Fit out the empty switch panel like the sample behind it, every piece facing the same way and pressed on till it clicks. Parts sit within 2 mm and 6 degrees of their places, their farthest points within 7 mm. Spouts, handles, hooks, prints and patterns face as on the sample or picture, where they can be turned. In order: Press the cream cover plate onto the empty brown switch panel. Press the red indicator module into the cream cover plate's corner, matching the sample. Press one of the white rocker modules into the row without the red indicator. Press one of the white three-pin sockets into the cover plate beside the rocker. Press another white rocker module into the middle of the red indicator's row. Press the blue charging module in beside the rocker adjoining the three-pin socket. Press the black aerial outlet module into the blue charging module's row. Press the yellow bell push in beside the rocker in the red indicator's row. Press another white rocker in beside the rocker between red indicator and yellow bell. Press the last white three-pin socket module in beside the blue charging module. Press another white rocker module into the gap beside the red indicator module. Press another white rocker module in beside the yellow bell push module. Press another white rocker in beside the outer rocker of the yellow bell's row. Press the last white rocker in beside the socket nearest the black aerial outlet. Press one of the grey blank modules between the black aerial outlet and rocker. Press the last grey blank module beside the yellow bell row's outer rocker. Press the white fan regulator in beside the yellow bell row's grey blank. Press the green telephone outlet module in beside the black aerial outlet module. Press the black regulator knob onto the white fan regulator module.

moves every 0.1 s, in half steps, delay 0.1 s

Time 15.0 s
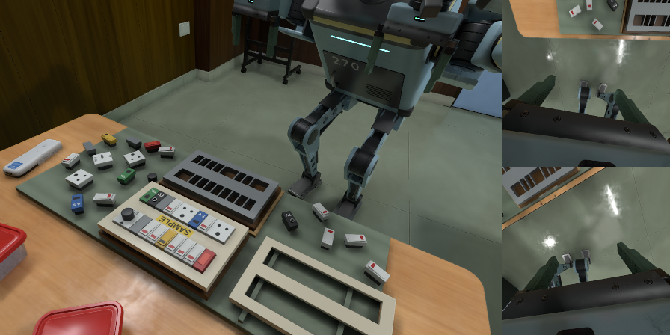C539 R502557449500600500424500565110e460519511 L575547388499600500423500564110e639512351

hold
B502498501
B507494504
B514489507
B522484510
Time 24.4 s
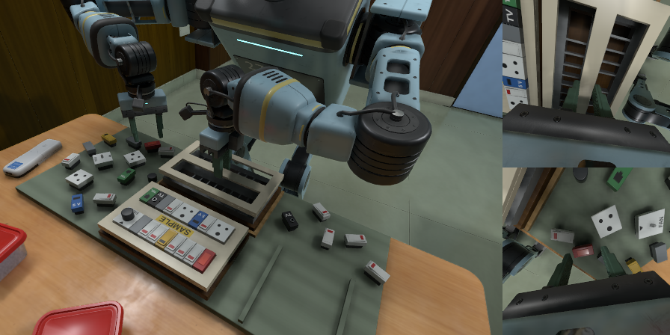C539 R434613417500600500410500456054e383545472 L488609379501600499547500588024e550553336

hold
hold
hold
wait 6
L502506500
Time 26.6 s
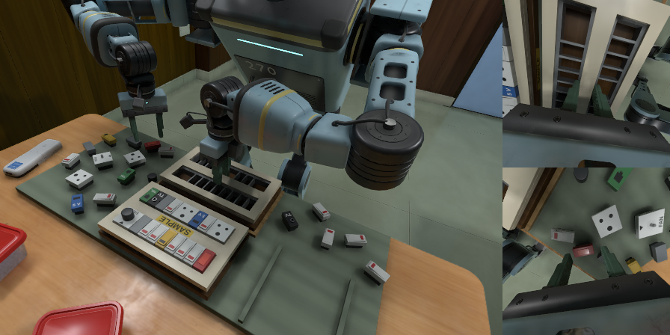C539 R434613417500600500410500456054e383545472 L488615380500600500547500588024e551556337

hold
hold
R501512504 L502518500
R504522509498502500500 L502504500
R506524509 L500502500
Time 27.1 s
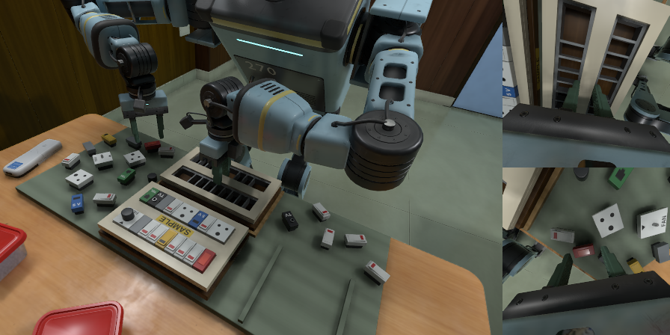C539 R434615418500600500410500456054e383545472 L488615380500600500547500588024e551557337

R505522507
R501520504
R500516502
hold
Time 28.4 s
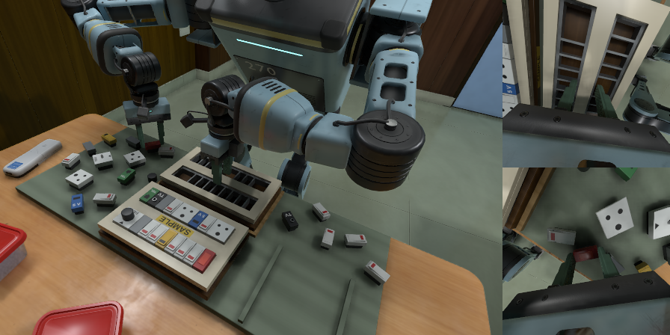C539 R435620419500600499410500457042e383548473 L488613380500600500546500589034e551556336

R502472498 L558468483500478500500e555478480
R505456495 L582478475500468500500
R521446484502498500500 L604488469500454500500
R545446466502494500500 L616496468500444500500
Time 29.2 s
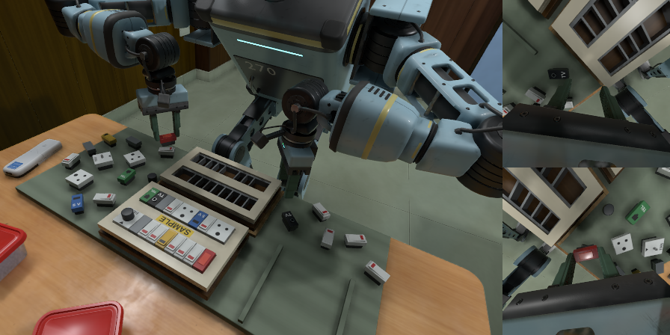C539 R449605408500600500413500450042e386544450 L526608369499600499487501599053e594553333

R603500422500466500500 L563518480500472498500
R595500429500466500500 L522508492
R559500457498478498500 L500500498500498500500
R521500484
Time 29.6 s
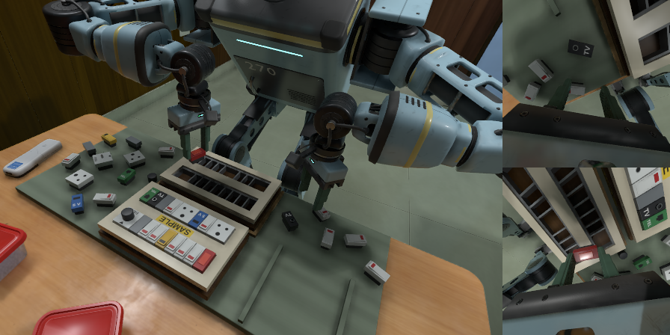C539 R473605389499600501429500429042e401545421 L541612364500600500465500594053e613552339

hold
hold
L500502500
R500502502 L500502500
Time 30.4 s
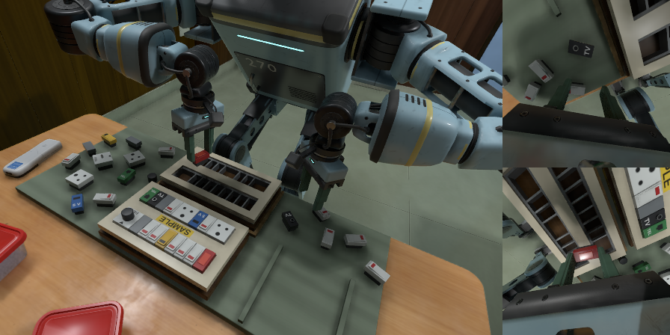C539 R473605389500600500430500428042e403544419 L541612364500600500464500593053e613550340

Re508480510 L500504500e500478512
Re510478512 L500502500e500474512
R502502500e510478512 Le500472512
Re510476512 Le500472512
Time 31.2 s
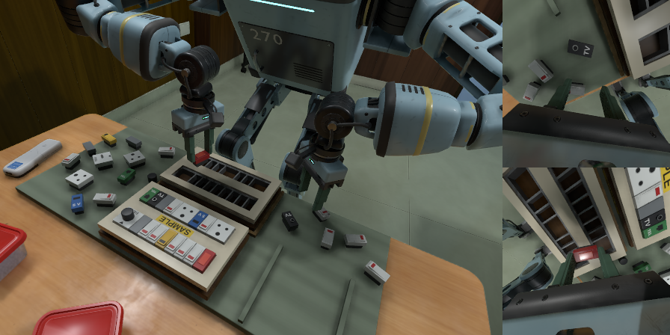C539 R473605389500600500430500428042e407534424 L540612364500600500464500593053e613539345

Re505486505 Le499486506
hold
hold
hold
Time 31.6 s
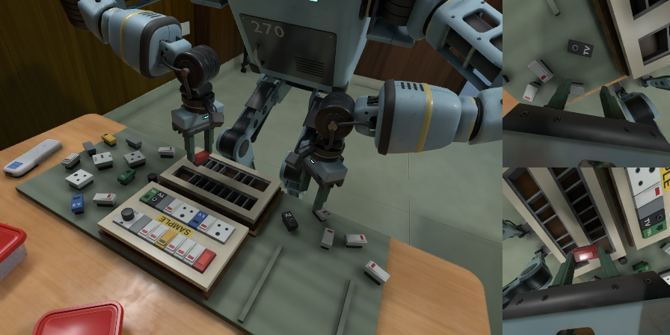C539 R473605389500600500430500428042e408531425 L541612364500600500464500593053e612536346

hold
hold
hold
R507498493500498500500 L506502499
R520498483500496500500 L515506497500496500500
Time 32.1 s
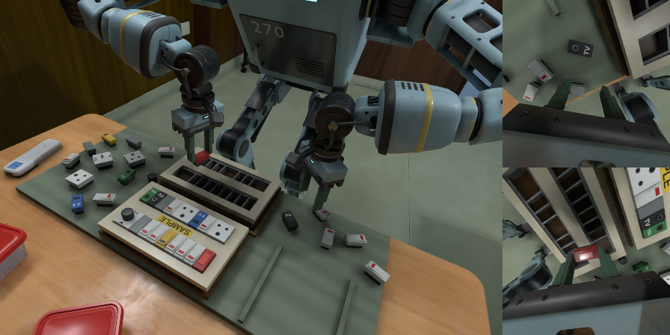C539 R473605389500600500430500428042e408531425 L541612364500600500464500593053e612536346

R546500464500490500500 L530512494500490500500
R572500445500484500500 L540514492500486500500
R591500430500476500500e591502430 L534512492500488500500
R596500425500474500500e603498432 L521508496500494500500
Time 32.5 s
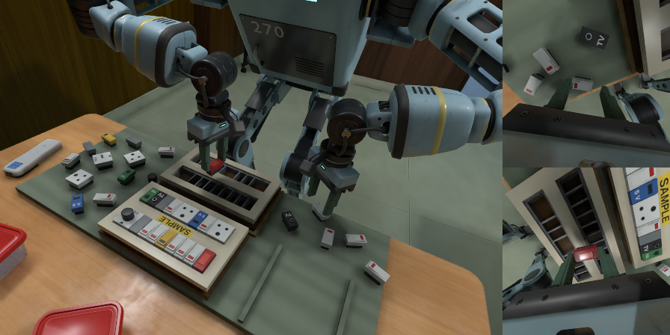C539 R485605379500600500437500422042e417533417 L547615363500600500457500590053e618536349

R592502426500476500500 L509504498
R582504436498480500500
R555504456498486500500
R529502477
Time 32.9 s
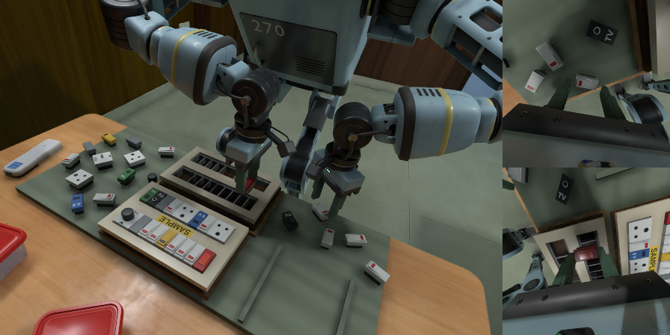C539 R504605364500600500452500413042e438533404 L549616362500600500456500590053e620535350

R512502490
R503500496
hold
hold
hold
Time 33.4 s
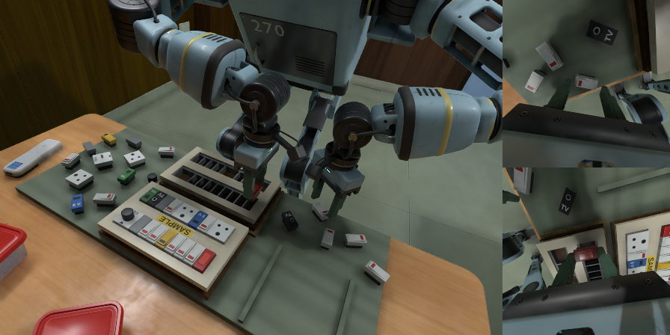C539 R506606362500600500453500412042e443534403 L549615362500600500456500590053e620535350

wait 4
R496506499500498500500
R490512498502498500500
R492518498
R498522500
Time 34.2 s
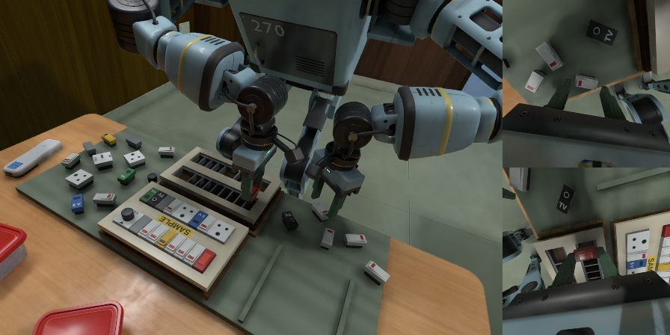C539 R505607362500600501453501412042e443535403 L549615362500600500456500590053e620535350

R500520500
R500516500
R500516500
R500516500
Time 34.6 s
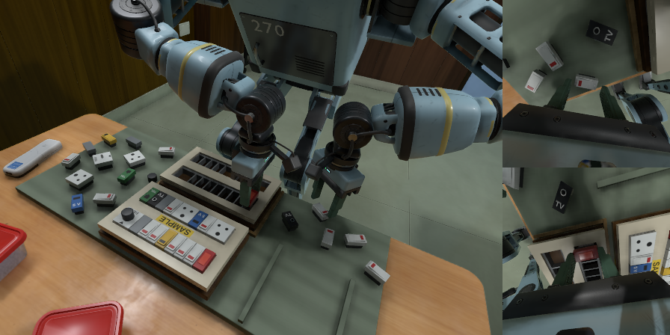C539 R505612362500600501453501412042e444537404 L549615362500600500456500590053e620535350

R500518500
R500526500e506506499
R500534500
R500538502
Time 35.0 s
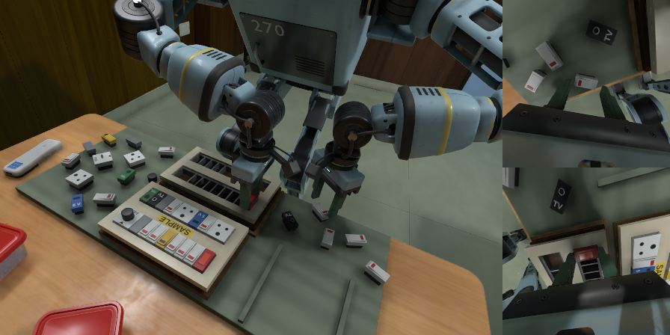C539 R505614362500600501453501412042e444538404 L549615363500600500456500590053e620535350

R500538502
hold
hold
R500516502 L498514498
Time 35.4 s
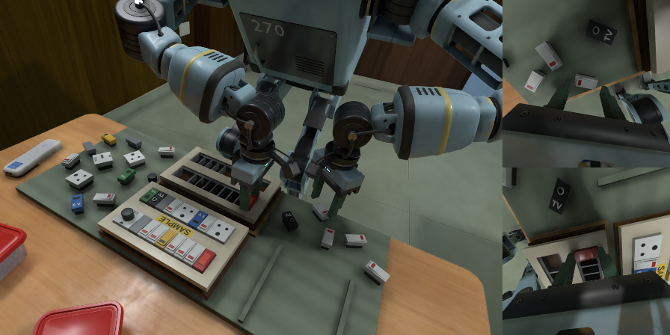C539 R505615362499600500453500412042e445538404 L549615363500600499456501590053e620535350

R500504502 L499526496
R500502500 L498520498
R500500500500500498510 L500506500500500502477
L500500500
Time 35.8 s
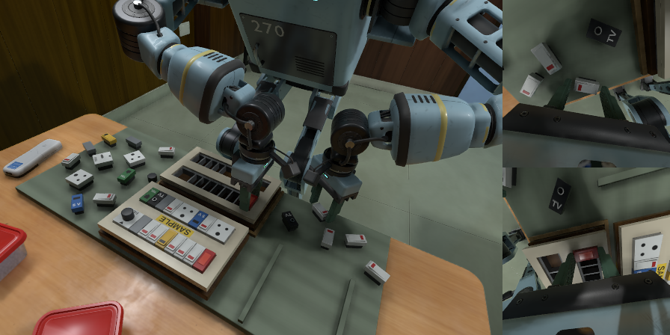C539 R505615362499600500453500412042e444538404 L549619362500600500456500590053e620537350

hold
hold
hold
R500496502
R498488502
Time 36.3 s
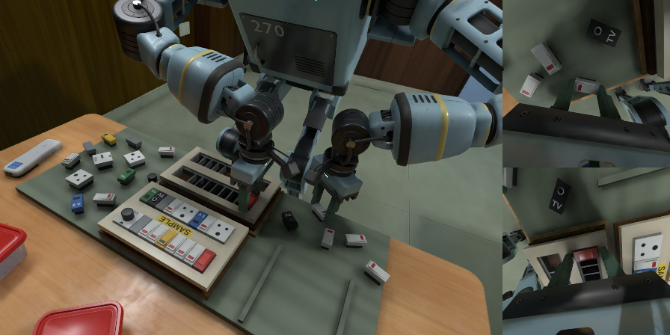C539 R505615362500600500453500412052e444538404 L549619362499600500456500590042e620536350

R489476506500506502500 L498494502
R475466511500514502500 L491488504500504500500
R453468523500528500500 L476472510500514500500
R430478533500542498500e425486530 L458458516500526498500
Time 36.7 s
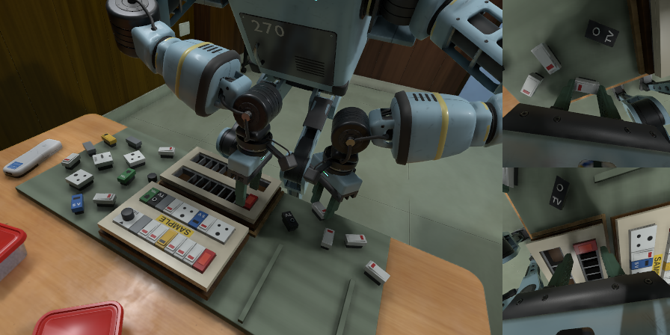C539 R502610363499600500449500414052e440536404 L548618363499600500457500590042e620536350

R408490543500558500500e410490546 L433450528500540498500e430494464
R394496551500574500500e403498560 L413450536500552500500e402496459
R387500555502584500500e402504575 L398464543500562500500e379502464
R385502557502592500500e406504586 L391480548500566500500e365506474
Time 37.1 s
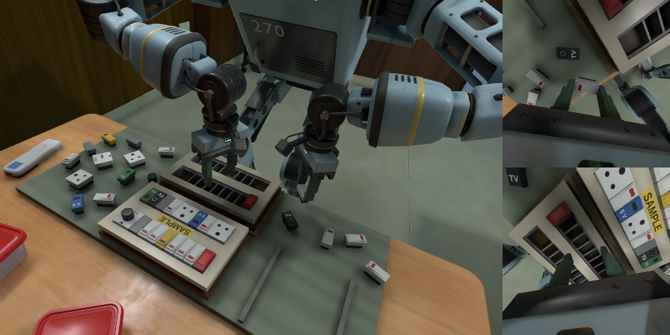C539 R484607373500600500418500443052e422534414 L535608368500600500484500599042e605535343

R385502557500594500500e413502593 L395492547500564500500
R385502557500594500500e421500601 L406498541500556502500
R385508557500594500500e431500605 L427500531500544502500
R387516555500590500500e443500605 L449500523500532500500
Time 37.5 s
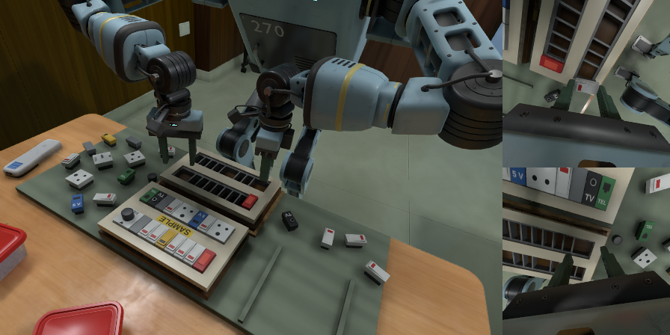C539 R459607385500600500400500509052e402535434 L512605378500600500531500595042e577536340

R392528552502578500500e456502599 L469500512500518500500
R401534548502566500500e469502588 L485498505500508502500
R421534538500550500500e478502569
R444530528500534500500e488502549
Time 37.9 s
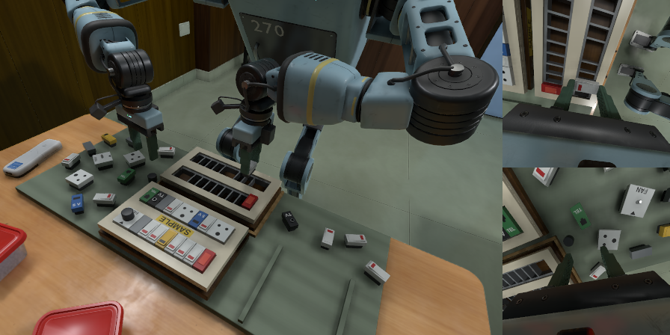C539 R435612397500600501423499564052e392535456 L504605382500600499546501589042e568536341

R468520516500520500500 L500500500
R484510507
R495504503500502502500
hold
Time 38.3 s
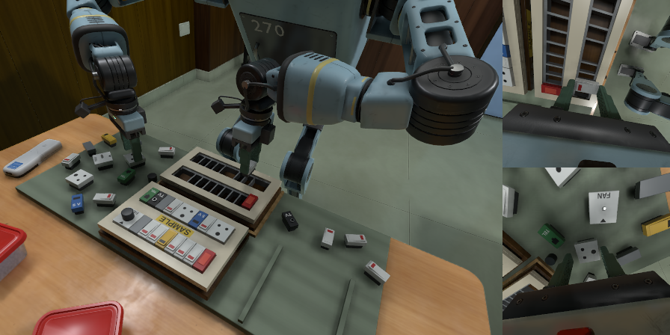C539 R427617402500600501435500576052e391535463 L504605382499600499546501589042e568536341

hold
hold
hold
L500514498
L500526498
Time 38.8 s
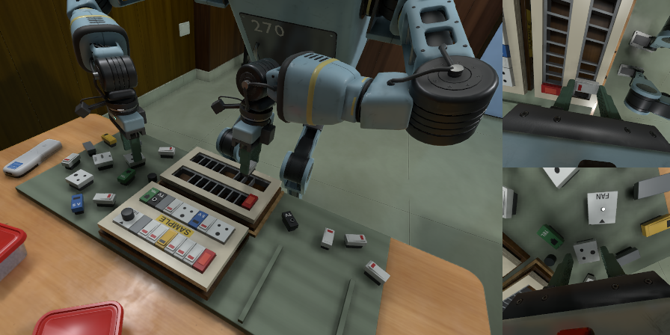C539 R427617402499600500435499576052e391535463 L504605382499600499546501589042e568536341

L500526498
L500518500
L500516500
L500516500
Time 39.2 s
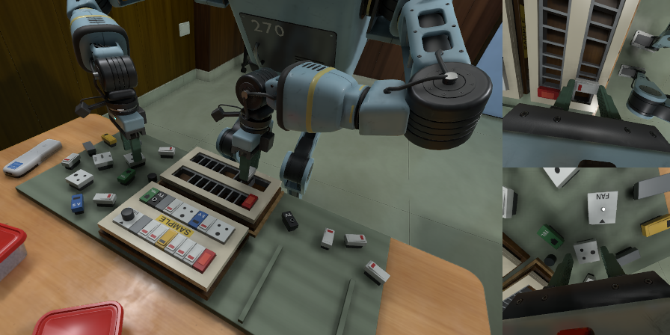C539 R427617402499600500435499576052e391535463 L504610381499600500546501589042e569539342

L500518500
L500526500
L500534500
L500536500
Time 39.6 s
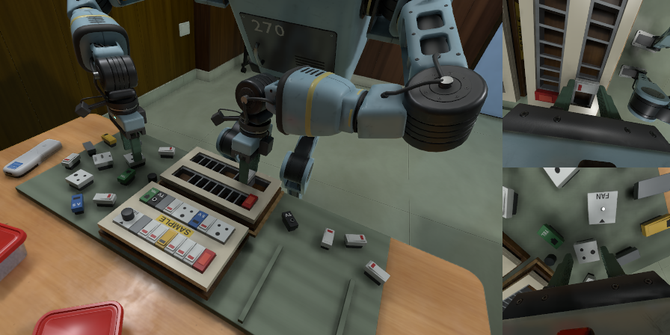C539 R427617402499600500435499576052e391535463 L504612381499600499546501589042e568541342

L502536500
L502532500502500500500
hold
hold
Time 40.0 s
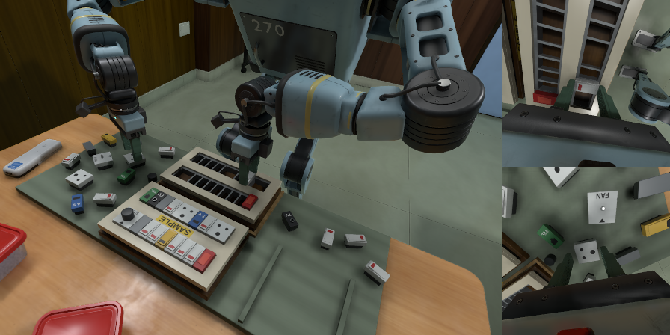C539 R427617402499600500435499576052e391535463 L504614381499600500546501589042e569541343

R498514500 L500516500
R500524502 L500504500
R502518502 L500500500500500500500
R500506500500500498479 L500500500500500500510
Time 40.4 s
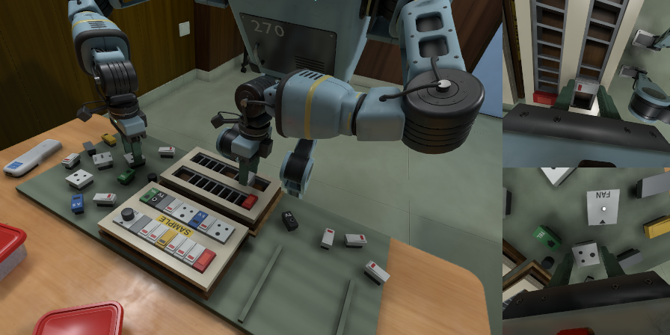C539 R427620402499600500435499576052e391537463 L504614381500600500546500589042e569542343

hold
hold
hold
hold
L500496500500498500500
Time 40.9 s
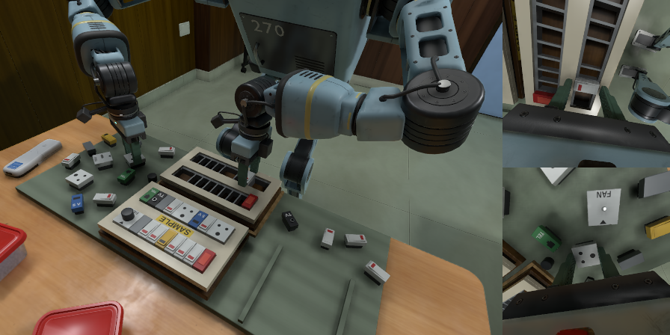C539 R427620402500600501435500576042e391537463 L504614381500600500546500589052e569542343

R502500500 L500490500500492500500
R504496499500498500500 L503480496500470500500
R509488498500496500500 L507472493500444500500e513496496
R522472494500488502500 L516478489500424500500e525502497
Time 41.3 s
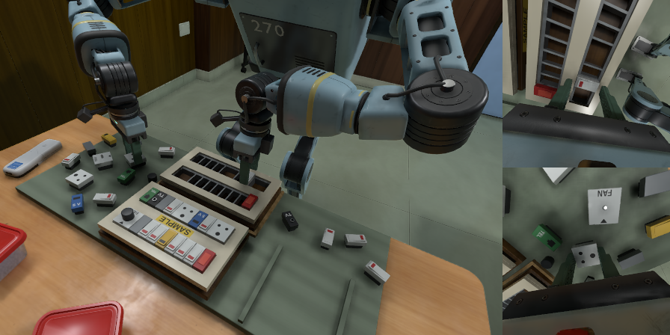C539 R428620402500600501435500576042e391537463 L505610381500600500531500595052e569541342

R538456491500478500500 L524486480500410498500e536512501
R562446484500464500500 L534496470500406498500e553516502
R584446478500450500500 L544500462500404500500e567512503
R603460473502434500500e527494414 L556500452500404500500e580506505
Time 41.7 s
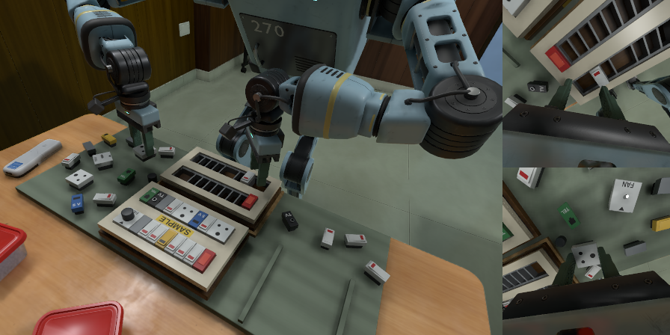C539 R438610399500600500420500560042e392535458 L511608376500600500466500594052e577543342

R616476470502424500500e542498400 L564500445500404500500e590500509
R623490467500414500500e555504395 L571502438500404500500e595494512
R625498467500408500500e567508397 L575502437500406500500e595490516
R625500467500408498500e577506399 L575500437500406498500e590486522
